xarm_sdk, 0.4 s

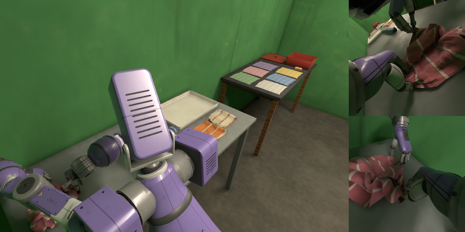R 460 127 899, 0 0 -100, 100 4 0, 0, tips 17 39 125, 22 51 125, 8 49 126, -12 47 122. L 606 232 855, 0 -2 -100, 34 94 -2, 32, tips 15 -22 124, 21 -69 125, 4 -69 125, -13 -69 122. Base. Camera -235 310 1702, 52 -65 -56, -76 -65 5
right.set_servo_cartesian([459.6, 126.7, 898.7, -179.8, 0.0, 92.3])
right.set_gripper_position(0)
right.move_thumb(16.7, 39.3, 124.7)
right.move_index(21.9, 50.9, 125.5)
right.move_middle(7.6, 48.5, 125.8)
right.move_ring(-12.5, 47.3, 121.8)
left.set_servo_cartesian([606.5, 231.6, 854.9, -179.1, 0.2, 160.3])
left.set_gripper_position(279)
left.move_thumb(14.8, -22.3, 124.0)
left.move_index(20.9, -68.9, 125.5)
left.move_middle(4.0, -68.8, 125.1)
left.move_ring(-12.6, -68.6, 121.7)
base.move(0.0, 0.0, 0.0)

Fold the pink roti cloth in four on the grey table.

right.set_servo_cartesian([460.1, 126.6, 898.6, -179.8, 0.0, 92.3])
right.set_gripper_position(4)
right.move_thumb(18.9, 72.7, 108.0)
right.move_index(19.2, 32.6, 116.4)
right.move_middle(4.6, 38.0, 120.0)
right.move_ring(-12.5, 48.0, 121.8)
left.set_servo_cartesian([606.0, 231.1, 851.6, -178.8, 0.0, 160.2])
left.set_gripper_position(157)
left.move_thumb(14.9, -27.2, 124.1)
left.move_index(20.9, -58.8, 124.9)
left.move_middle(4.0, -60.9, 125.3)
left.move_ring(-12.6, -60.5, 121.7)
